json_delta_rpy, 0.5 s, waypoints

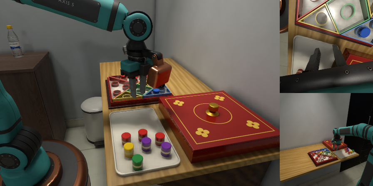R 546 -17 76, 0 1 -100, 80 60 1, 33. Camera 499 -579 366, 8 88 -46, 100 -10 0

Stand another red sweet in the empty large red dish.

{"arm": {"position": {"x": -0.9, "y": -158.8, "z": -6.0}, "rotation": {"roll": -0.7, "pitch": 0.2, "yaw": 0.0}}}
